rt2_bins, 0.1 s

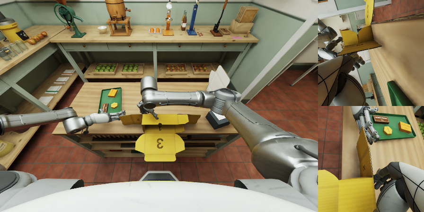R 479 56 919, -29 -38 -88, 55 69 -47, 83, tips 10 -1 133, 25 99 135, 7 99 135, -11 99 131. L 552 319 865, 89 -21 -40, 19 98 -8, 104, tips 6 39 115, 25 -143 112, 6 -143 112, -11 -143 108. Base. Head 0 52. Camera 128 3 1476, 61 0 -79, 0 -100 0

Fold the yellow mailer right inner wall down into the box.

0 128 128 128 128 128 128 87 128 129 128 128 128 128 128 128 128 128 128 128 127 117 127 127 128 127 0 128 128 128 128 128 128 128 128 128 128 128 128 128 128 128 128 128
